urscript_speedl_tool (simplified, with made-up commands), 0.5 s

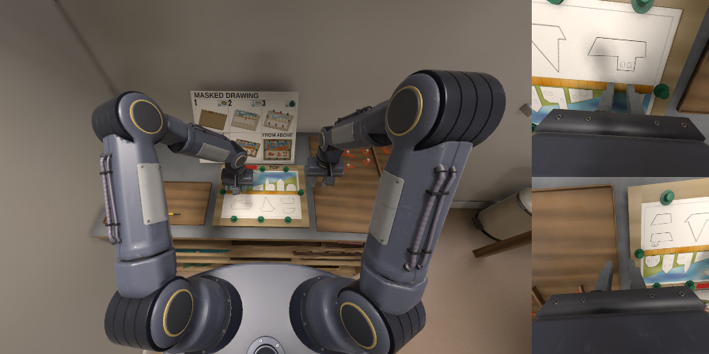R 186 645 408, 0 100 -1, -100 0 2, 25. L -101 737 432, 0 100 0, -100 0 2, 20. Base. Head 0 56. Camera 768, 0 83 56, 100 0 0

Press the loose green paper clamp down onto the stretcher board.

right: speedl(in_tool([-0.028, 0.085, 0.087, 0.00, -0.01, 0.00]), a=5)
right: rq_move(197)
left: speedl(in_tool([0.000, 0.001, 0.000, 0.00, 0.00, 0.00]), a=5)
left: rq_move(206)
set_base([0.000, 0.000, 0.000])
set_head([0.00, 0.00])
